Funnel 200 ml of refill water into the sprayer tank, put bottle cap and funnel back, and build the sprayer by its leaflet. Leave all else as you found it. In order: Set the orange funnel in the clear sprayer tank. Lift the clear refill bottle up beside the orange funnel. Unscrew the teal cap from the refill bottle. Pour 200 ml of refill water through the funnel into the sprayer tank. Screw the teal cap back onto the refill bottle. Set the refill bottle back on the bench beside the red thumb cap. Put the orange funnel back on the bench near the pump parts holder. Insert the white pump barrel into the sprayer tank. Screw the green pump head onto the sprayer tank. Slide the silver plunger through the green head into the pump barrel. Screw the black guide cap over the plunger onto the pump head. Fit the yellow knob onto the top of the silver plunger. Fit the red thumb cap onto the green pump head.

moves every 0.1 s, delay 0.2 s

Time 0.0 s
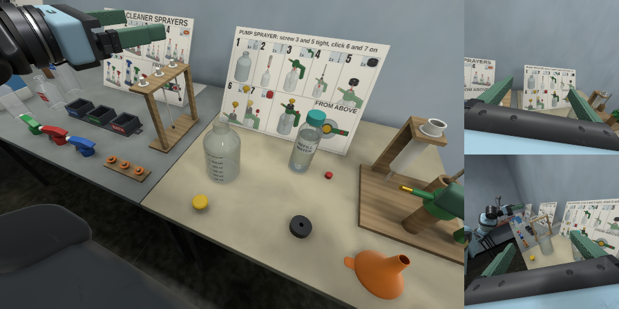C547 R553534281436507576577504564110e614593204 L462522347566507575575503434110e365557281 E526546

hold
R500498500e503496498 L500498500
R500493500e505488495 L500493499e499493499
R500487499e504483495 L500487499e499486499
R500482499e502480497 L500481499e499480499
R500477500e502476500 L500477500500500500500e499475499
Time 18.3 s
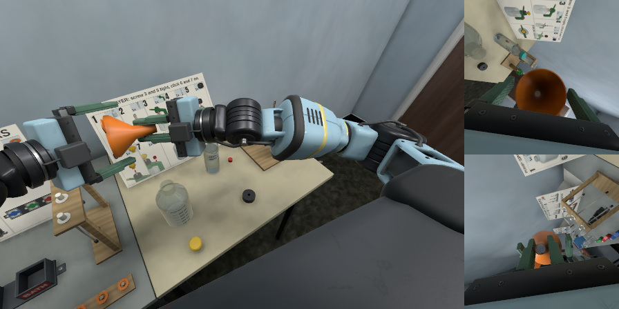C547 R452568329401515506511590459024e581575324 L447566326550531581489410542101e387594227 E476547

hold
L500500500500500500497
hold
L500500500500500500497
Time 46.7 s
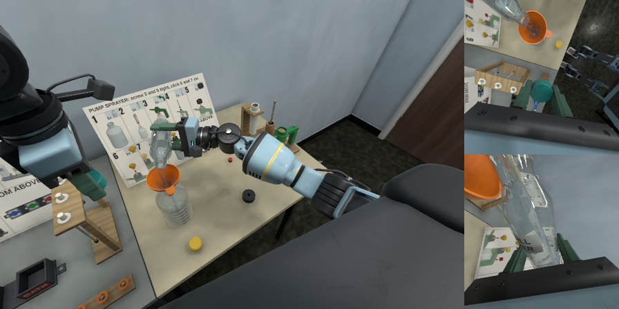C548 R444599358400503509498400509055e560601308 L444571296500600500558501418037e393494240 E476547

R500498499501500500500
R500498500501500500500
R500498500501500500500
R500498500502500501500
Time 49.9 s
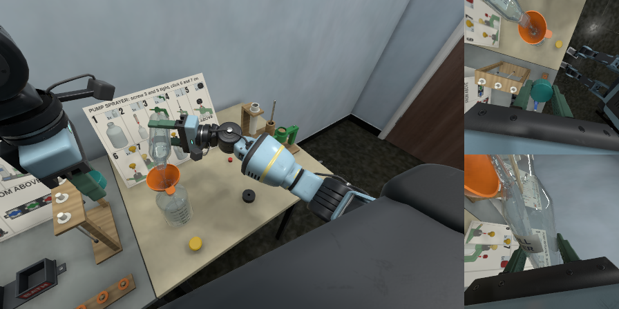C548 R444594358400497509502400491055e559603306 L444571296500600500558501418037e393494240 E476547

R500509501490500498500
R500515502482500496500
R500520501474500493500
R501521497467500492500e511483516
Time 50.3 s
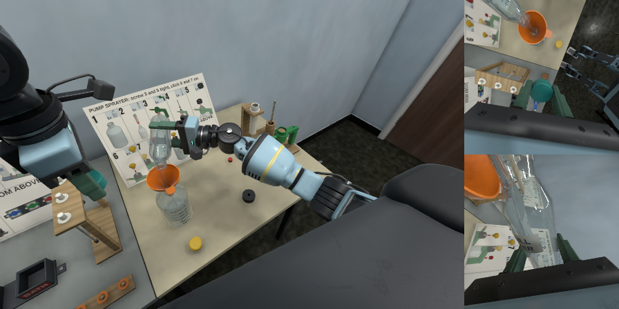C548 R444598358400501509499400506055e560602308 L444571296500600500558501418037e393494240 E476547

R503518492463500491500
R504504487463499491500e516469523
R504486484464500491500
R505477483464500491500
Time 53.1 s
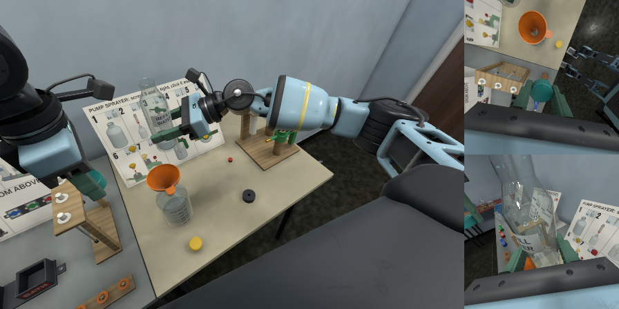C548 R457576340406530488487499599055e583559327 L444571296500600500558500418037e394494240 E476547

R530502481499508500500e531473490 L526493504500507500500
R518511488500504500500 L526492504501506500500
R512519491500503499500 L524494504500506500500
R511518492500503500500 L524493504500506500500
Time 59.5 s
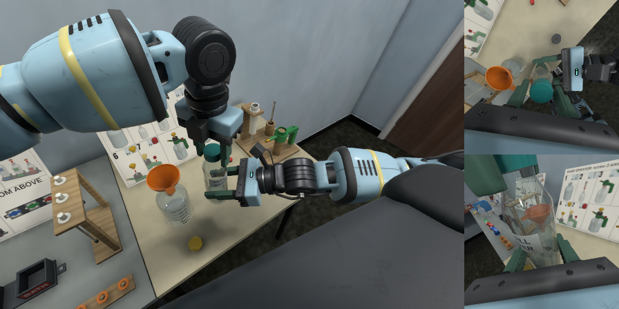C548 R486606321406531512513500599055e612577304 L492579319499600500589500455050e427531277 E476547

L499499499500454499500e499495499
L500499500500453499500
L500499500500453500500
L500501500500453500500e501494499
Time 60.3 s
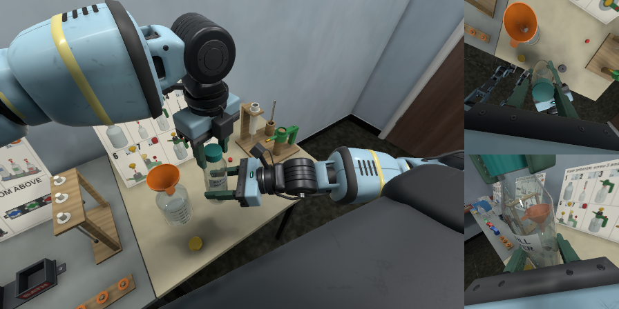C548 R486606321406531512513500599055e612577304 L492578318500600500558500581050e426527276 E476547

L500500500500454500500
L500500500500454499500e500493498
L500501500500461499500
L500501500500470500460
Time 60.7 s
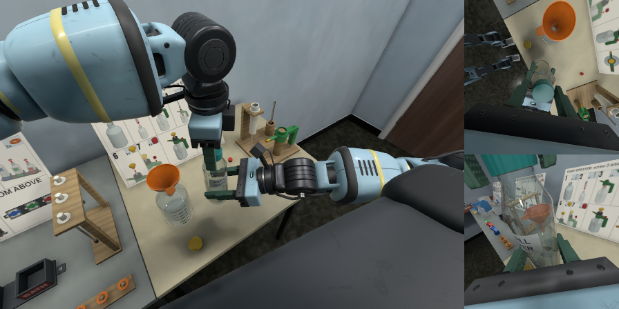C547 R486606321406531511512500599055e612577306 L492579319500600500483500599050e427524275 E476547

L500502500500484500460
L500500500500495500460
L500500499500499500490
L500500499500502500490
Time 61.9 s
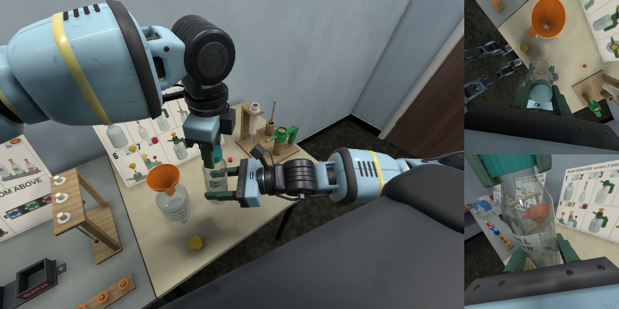C548 R486606321406531512513500599055e612577304 L492579319500600500544500590038e426526276 E476547

L500501498499548501500
L500502498499546501500e500504501
L500502498499540501500
L500501498499532502500
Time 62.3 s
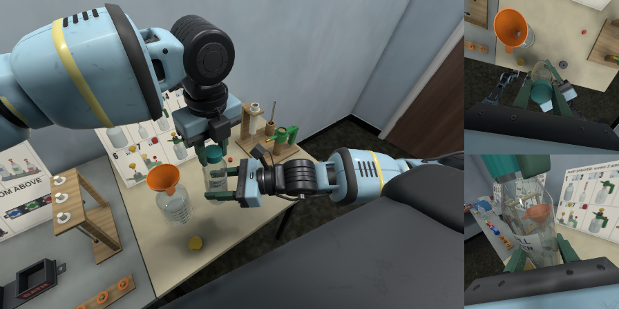C548 R486606321406530512513499599055e612577304 L492579319500600501591499540038e426528276 E476547

L499501498499526502500
L499502498499522501500
L499502498499520501500
L499502498499520502500
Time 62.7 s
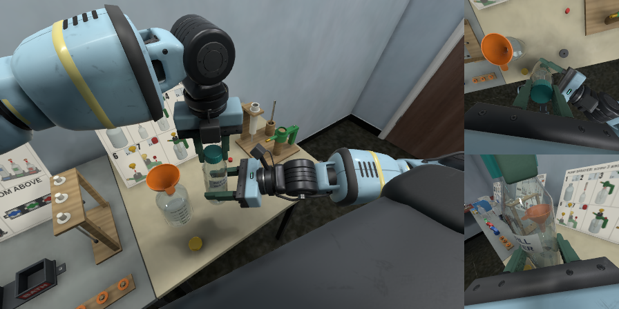C547 R485607321405530512512499599055e612578305 L492580319501600501600499502038e426530276 E476547

L500502498499521502500e504499501
L499502498499521502500
R500499499498499500500 L499502497499517502500
L499503497498513502500
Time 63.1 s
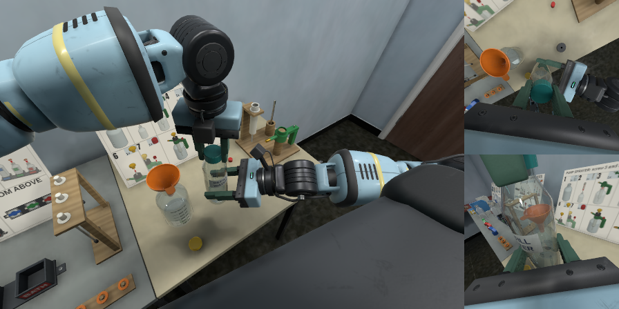C547 R486607322406530514514498599055e612579304 L492580319501600501597499475038e426530276 E476547

L499502497498510502500
L499502497499508502500
L499502497499507502500
L499502497499507502500
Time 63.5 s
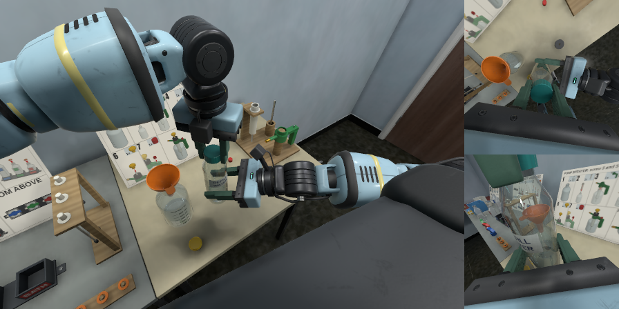C548 R486606321406531516516498599055e612580302 L492579319501600501594499465038e426530277 E476547

L499502497499507502500
L499502497499507502500
L499502497499507502500
L499502497499507502500
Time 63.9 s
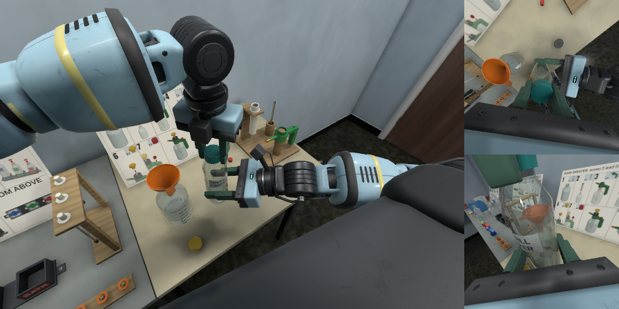C548 R486606321406531516516498599055e612580302 L492579319501600501592499461038e426531277 E476547

L499502497499507502500
L499502497499507502500
L499502497499507502500
L499502497499507502500
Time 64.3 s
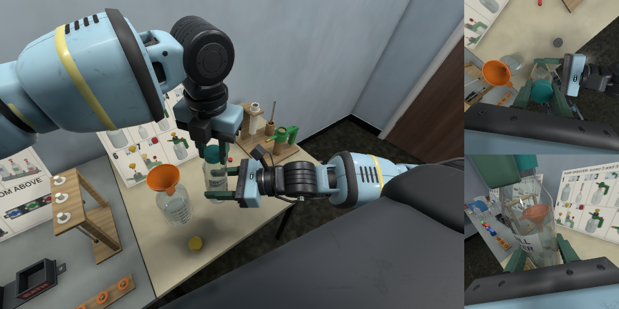C548 R486606321406531516516498599055e612580302 L492579319501600501591500458038e426531277 E476547

L499502497499509502500
L499502497499512502500
R499499497 L499502497499511501500
R500499500500500500500 L500500500500497500500
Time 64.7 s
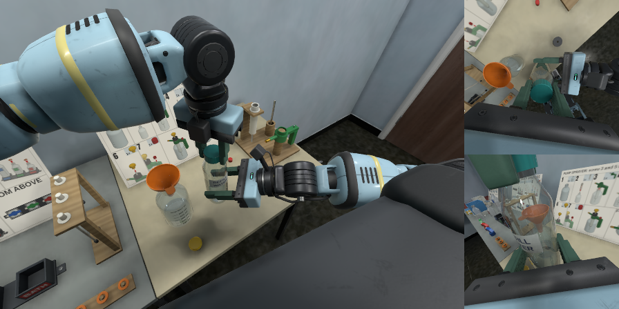C548 R486606322406531517517498599055e612581302 L492579319500600500587500451038e426531277 E476547

R500499500
hold
hold
hold
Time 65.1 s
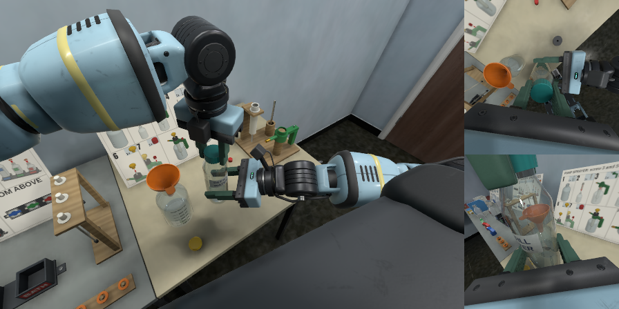C548 R486606322406531516516498599055e613579302 L492579319500600500588500453038e426531277 E476547

L500500500500499500522
hold
hold
hold
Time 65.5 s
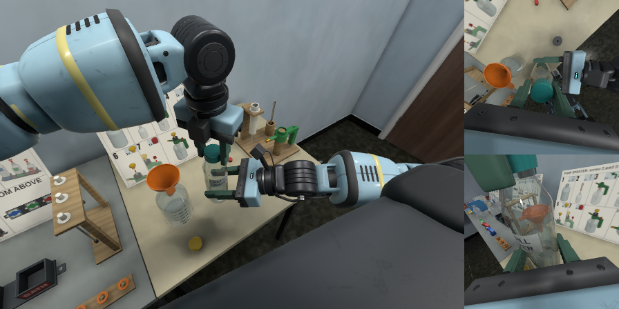C548 R486606322406531517517498599055e612580302 L492579319500600500588500453058e426531277 E476547

L500496500
L500487500
L500476500
L500466500
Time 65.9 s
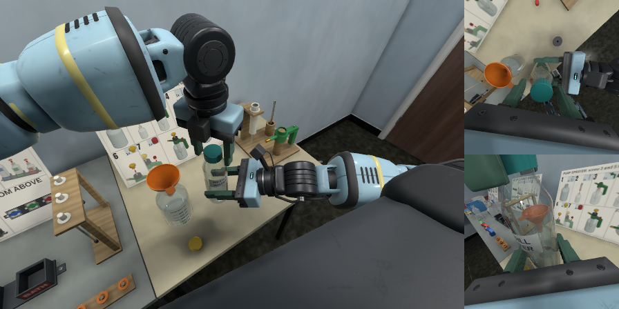C548 R486606322406531517517497599055e612581302 L492577319500600500589500454060e426530277 E476547

L500463500e506479497
L500471500e505483497
R501502504 L500482500e504488498
R504505513 L500492500e500495498
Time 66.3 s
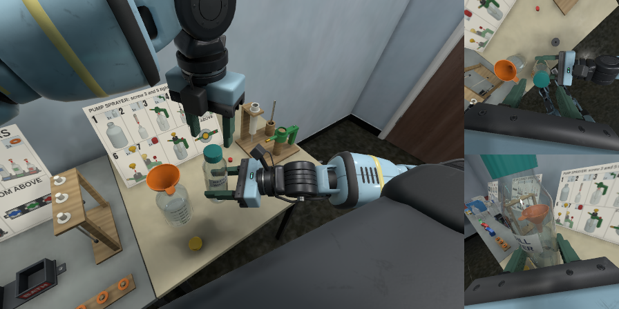C548 R486606322406531517517497599055e612580302 L492563319500600500589500454060e428522275 E476547

R507509525499501500500e501491505
R507515537499502500500e496486512
R503521544499502500500
R495524548500502500500
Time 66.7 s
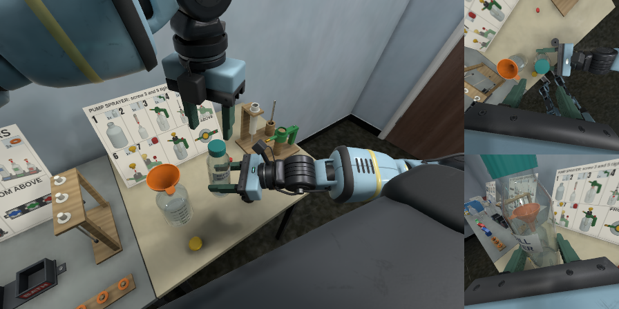C548 R488611332407531518518499598055e612576305 L492561319500600500589500454060e429521275 E476547

R488527548500502500500
R485529546 L500500500
R485529546500501499500e456493525
R485529546500502499500
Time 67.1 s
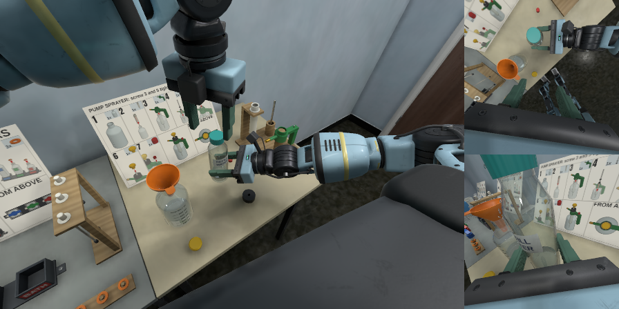C548 R484622353407530520521500598055e597568318 L492561319500600500589500454060e429521275 E476547

R486530541 L500500500
R489531531
R493529520
R497524508
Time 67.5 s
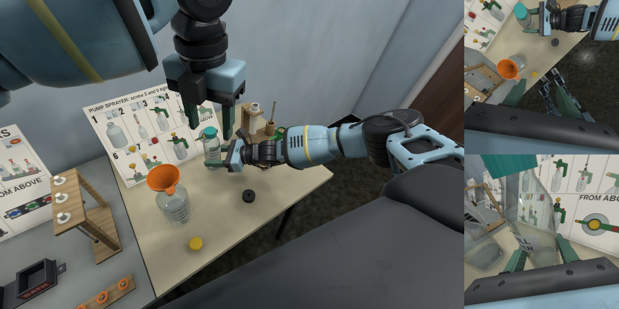C548 R478637372407531521522500598055e578570325 L492561319500600500589500454060e429521275 E476547

R500515501
R501507498
hold
hold
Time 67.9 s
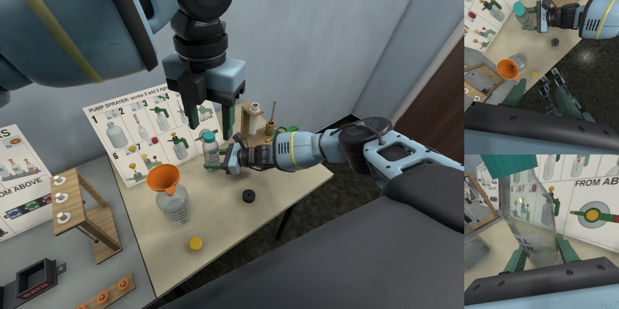C548 R477643373407531521522500597055e572574324 L492561319500600500589500454060e429521275 E476547

hold
R500500500500500500540 L493502500506496497511
R502500500500500500540 L486504500512491494532
R511496497500500500540 L476507499519487492500
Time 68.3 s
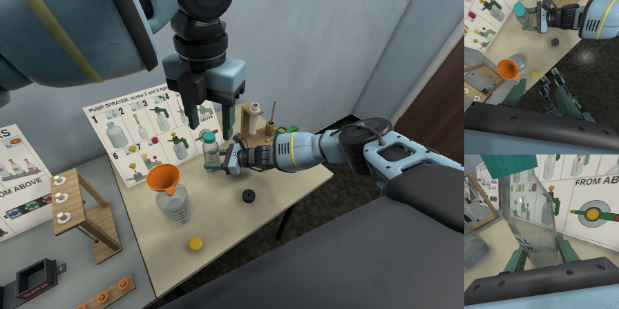C548 R478643373407531521522500597056e572574324 L491561319502600504590500456064e426521275 E476547

R523491494500500500529 L469511498524484492529
R534480493 L463519496525483493500
R538469493 L459529494522485494504
R528455497 L460539492516490497500
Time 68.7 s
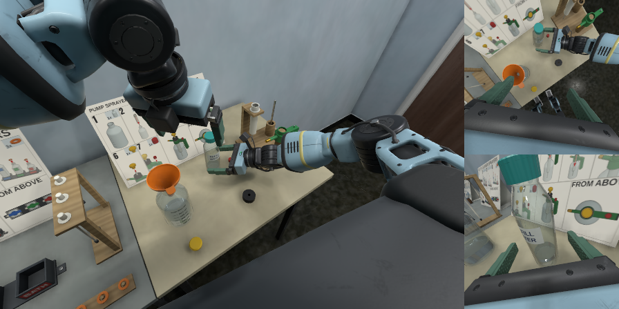C548 R487638371407531522523500597100e583570324 L478566319508592539598501478108e403525266 E476547

R515446501 L464545493510494499500
R517452507 L468547496506496499500
R525467511 L474545499504497500500
R526482512 L486535505
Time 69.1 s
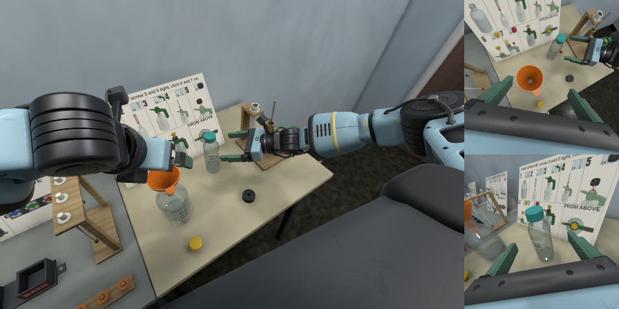C548 R497617371407531522523500597100e597554322 L461585317506583556600499490110e386538255 E476547

R523494511 L496523510
R514500507 L500511508e503503503
R504500502 Le501498502
hold
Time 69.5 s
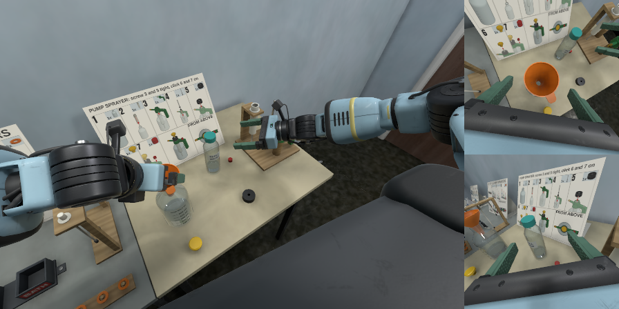C548 R506613375407531521522500597100e601549321 L458596320505582557600499491110e385545254 E476547

hold
L500499501
hold
L500505502
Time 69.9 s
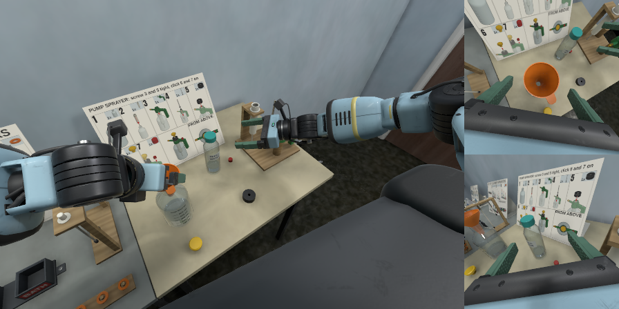C547 R506613376407531521521500598100e601549322 L458596320505582557600500492110e386545254 E476547

L500511506500501500500
L501517511
L502520513500501501500
L501520513
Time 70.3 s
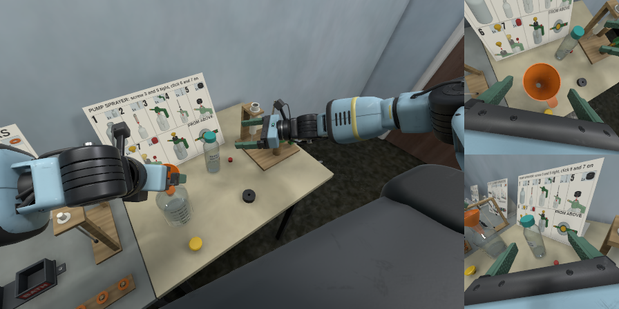C547 R506613375407531520521500598100e601549322 L458602323505582557600500491110e387547255 E476547

L501516511
L500510507
hold
hold
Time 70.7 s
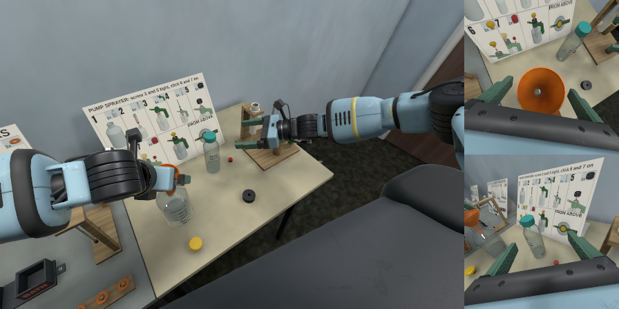C547 R506613376407531521522500597100e601549322 L459607328505582557600500490110e389551259 E476547

L500500500500500500497
L500500500
hold
L500500500500500500497
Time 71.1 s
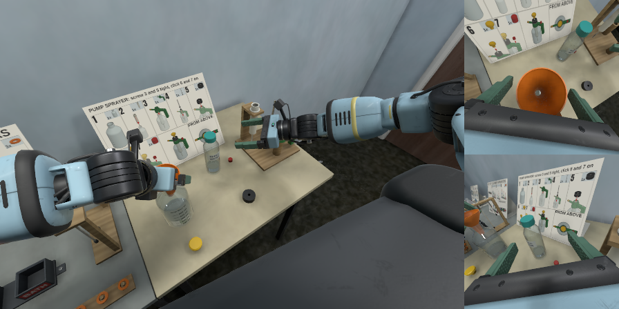C547 R506613375407531520521500598100e601549322 L459608328505582557600500491107e389551257 E476547

hold
L500500500500500500497
hold
L500500500500500500497
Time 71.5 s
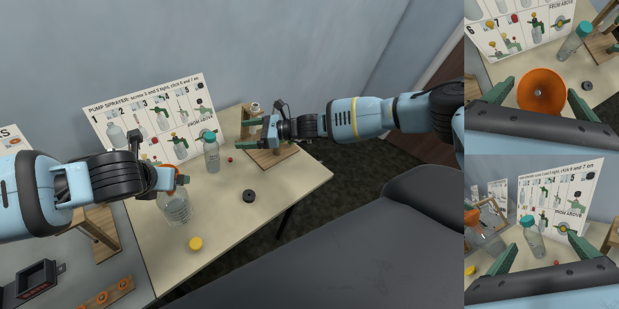C547 R506613375407531520521500598100e601549322 L459608327505582557600500491101e389551257 E476547

hold
L500500500500500500497
hold
L500500500500500500497
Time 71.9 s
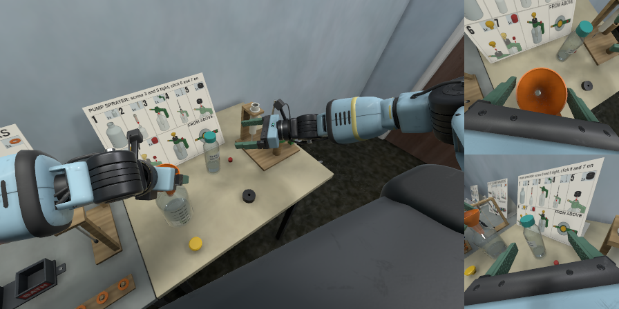C547 R506613375407531520521500598100e601549322 L459608327505582557600500491095e389551257 E476547

hold
L500500500500500500497
hold
L500500500500500500497
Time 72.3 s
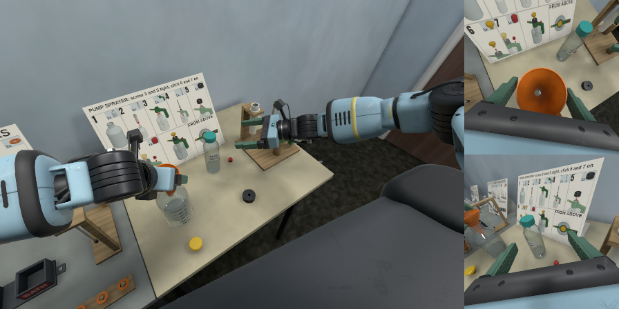C547 R506613375407531520521500598100e601549322 L459608327505582557600500491089e389551257 E476547

hold
L500500500500500500497
hold
L500500500500500500497
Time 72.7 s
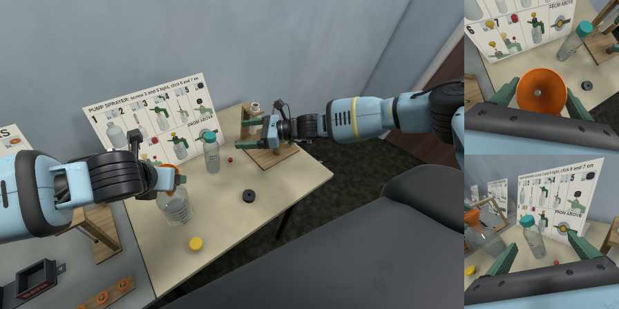C547 R506613375407531520521500598100e601549322 L459608327505582557600500491084e389551257 E476547

hold
L500500500500500500497
hold
L500500500500500500497
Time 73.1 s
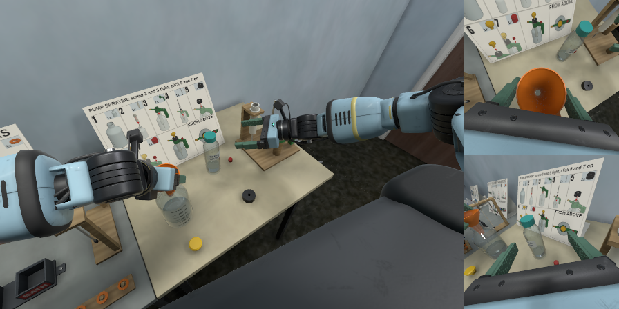C547 R506613375407531520521500598100e601549322 L459608327505582557600500491081e389551257 E476547

hold
L500500500500500500497
hold
hold
